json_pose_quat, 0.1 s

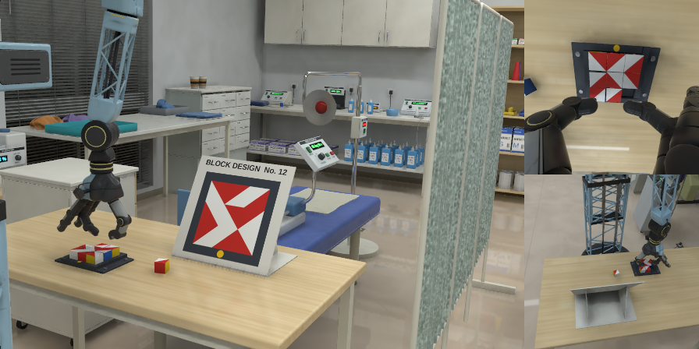R 570 3 64, 1 0 -100, 23 97 0, 39, tips 0 -34 158, 30 122 159, 0 28 160, -30 120 161. Camera -815 -767 559, 95 23 -20, 24 -97 3
{"arm": {"position": [0.570, 0.003, 0.064], "rotation": [0.005, 0.115, 0.993, 0.000], "gripper": 0.039, "thumb": [0.000, -0.034, 0.158], "index": [0.030, 0.122, 0.159], "middle": [0.000, 0.028, 0.160], "ring": [-0.030, 0.120, 0.161]}}

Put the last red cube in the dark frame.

{"arm": {"position": [0.563, -0.028, 0.073], "rotation": [0.001, 0.094, 0.996, 0.002], "gripper": 0.036, "thumb": [0.000, -0.031, 0.158], "index": [0.030, 0.124, 0.157], "middle": [0.000, 0.029, 0.160], "ring": [-0.030, 0.125, 0.157]}}
